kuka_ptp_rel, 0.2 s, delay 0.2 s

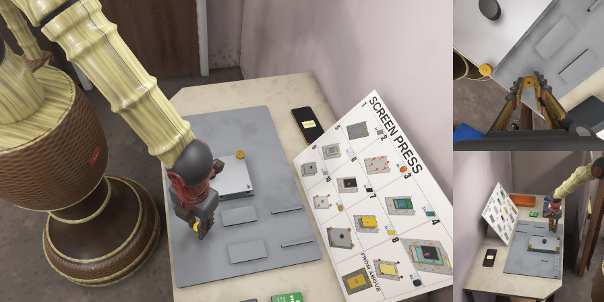R joints 17 23 34 85 0 37 92, 594 -171 52, 0 -1 -100, 95 -31 0, 23. Torso joints 231. Base. Camera 716 -440 779, -12 56 -82, 97 24 2

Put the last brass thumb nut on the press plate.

PTP_REL {A1 -1.09, A2 -0.67, A3 -0.91, A4 -0.30, A5 -0.27, A6 1.97, A7 -15.13}
GRIP(15.3)
